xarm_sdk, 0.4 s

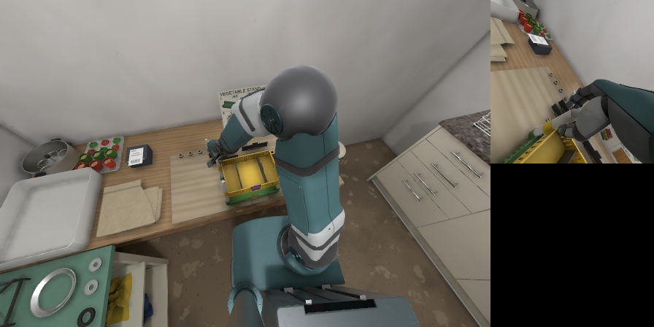R 460 272 246, 0 0 -100, 84 54 0, 37, tips 15 21 124, 24 72 126, 7 73 125. Base. Head -4 58. Camera 9 169 895, 53 -3 -84, -6 -100 0
arm.set_servo_cartesian([459.7, 271.6, 245.7, -179.9, 0.1, 122.6])
arm.set_gripper_position(328)
arm.move_thumb(15.2, 20.6, 124.3)
arm.move_index(24.2, 72.3, 125.5)
arm.move_middle(6.6, 72.8, 125.3)
base.move(0.0, 0.0, 0.0)
head.move(-3.6, 57.6)

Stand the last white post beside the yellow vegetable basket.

arm.set_servo_cartesian([459.8, 271.8, 260.8, -180.0, 0.1, 122.6])
arm.set_gripper_position(334)
arm.move_thumb(15.2, 20.3, 124.3)
arm.move_index(24.2, 73.6, 125.5)
arm.move_middle(6.6, 73.3, 125.2)
base.move(0.2, 0.0, 0.0)
